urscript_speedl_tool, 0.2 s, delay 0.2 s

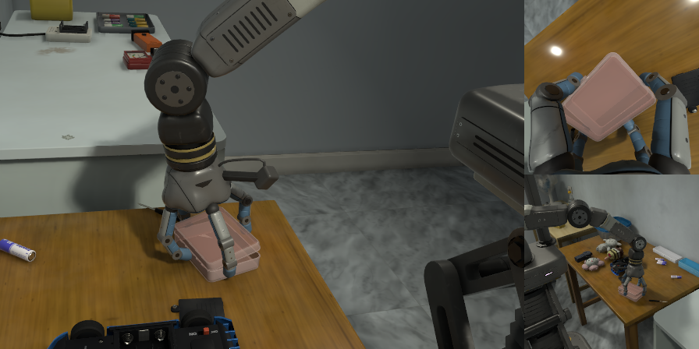R -38 401 612, 16 98 10, -83 19 -53, 71, tips 0 -57 122, 56 0 124, 0 28 120, -56 0 124. Camera 420, 4 44 90, 100 -8 0

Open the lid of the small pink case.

speedl(in_tool([-0.004, 0.006, 0.004, 0.00, 0.00, 0.00]), a=5)
rq_move(141)
set_thumb([0.000, 0.000, 0.000])
set_index([0.000, 0.000, 0.000])
set_middle([0.000, 0.000, 0.000])
set_ring([0.000, 0.000, 0.000])
